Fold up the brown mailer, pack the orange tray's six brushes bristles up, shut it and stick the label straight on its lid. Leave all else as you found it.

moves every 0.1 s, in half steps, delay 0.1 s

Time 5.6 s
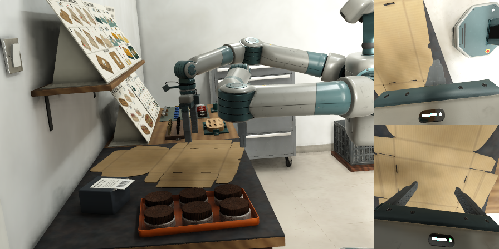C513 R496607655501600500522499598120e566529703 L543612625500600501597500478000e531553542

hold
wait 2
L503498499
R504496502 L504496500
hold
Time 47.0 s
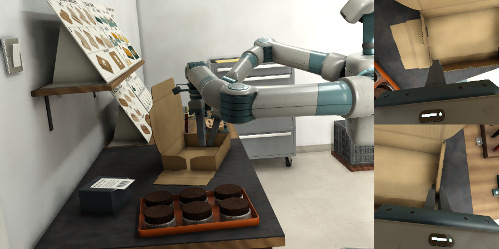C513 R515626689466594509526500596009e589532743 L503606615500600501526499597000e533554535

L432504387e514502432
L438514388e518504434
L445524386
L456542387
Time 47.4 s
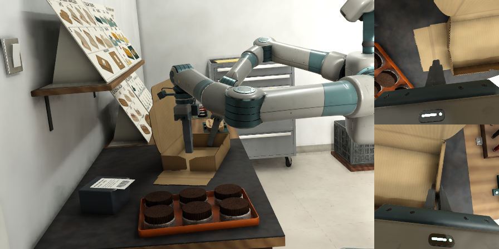C513 R515626689466594509526500596009e589532743 L491607596501600501526499596000e536555523

L464544393
L478536425
L491520461
hold
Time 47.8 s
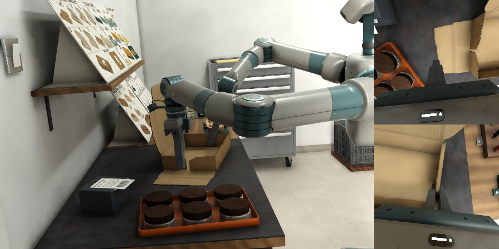C513 R515626689467594509526500596009e589532743 L486614580501600501526499597000e539558514

hold
hold
hold
hold
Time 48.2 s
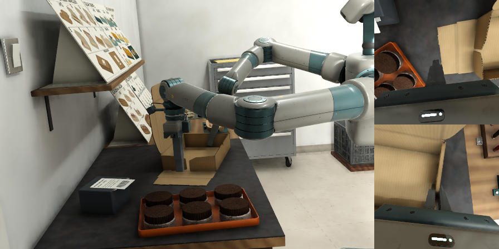C513 R515626689466594509526500596009e589532743 L485615579500600500526500597000e539559514

L503494499
hold
hold
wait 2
L502522501
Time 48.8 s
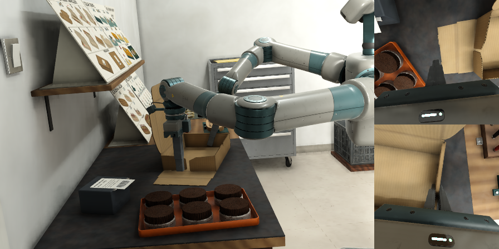C513 R515626689466594509526500596009e589532743 L485614579500600500526500597000e539559513

L502544501
L502564501500502500500
L500566500
L500560500e502528501
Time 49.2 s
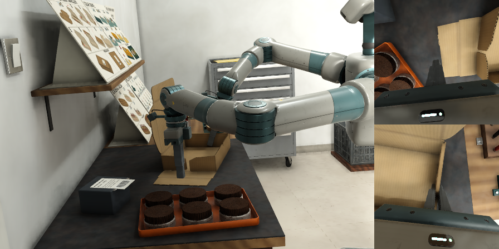C513 R515626689466594509526500596009e589532743 L485622579500600500527499596000e539562513

L500550500e502522501
L502530501e498508505
L504514506e497504507
L506502516e494502513
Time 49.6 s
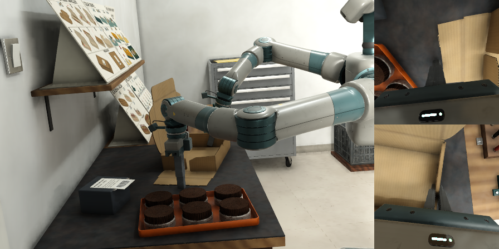C513 R515626689466594509526500596009e589532743 L485629579500600500527500596000e539565513

L509502524e492504518
L509500524e492504518
L507494518e498504510
L505482513507500499500
